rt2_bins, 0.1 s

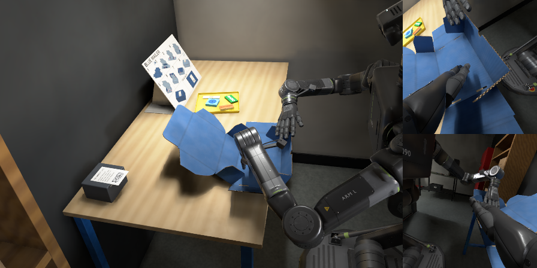R 316 -158 854, -37 46 -81, 27 88 38, 28, tips 56 104 74, 27 141 101, 4 154 101, -18 145 98, -40 123 85. L 434 111 827, -16 30 -94, -12 94 32, 30, tips 55 -104 74, 27 -144 96, 4 -153 102, -18 -145 97, -40 -123 85. Base. Camera 328 971 1649, 27 -78 -57, -96 -27 -9

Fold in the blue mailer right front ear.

0 133 130 123 128 128 128 179 128 128 128 128 126 130 128 128 128 128 128 128 128 128 128 128 128 128 128 128 128 215 128 128 128 128 128 128 128 128 128 128 128 128 128 128 128 128 128 128
